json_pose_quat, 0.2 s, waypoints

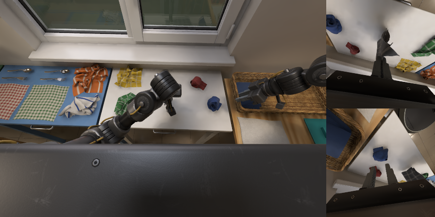R 445 -378 979, 24 33 -91, -80 60 0, 28. L 444 -22 1008, 43 -7 -90, 2 100 -7, 3. Base. Head 0 64. Camera 112 0 1539, 43 0 -90, 0 -100 0
{"right": {"position": [0.445, -0.378, 0.979], "rotation": [0.185, -0.438, 0.875, 0.094], "gripper": 0.028}, "left": {"position": [0.444, -0.022, 1.008], "rotation": [0.218, 0.002, 0.975, -0.037], "gripper": 0.003}, "base": [0.000, 0.000, 0.000], "head": [0.001, 1.121]}

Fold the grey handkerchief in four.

{"right": {"position": [0.446, -0.378, 0.980], "rotation": [0.184, -0.442, 0.873, 0.093]}, "left": {"position": [0.445, 0.045, 1.007], "rotation": [0.222, 0.000, 0.974, -0.047], "gripper": 0.004}, "base": [0.000, 0.000, 0.001]}
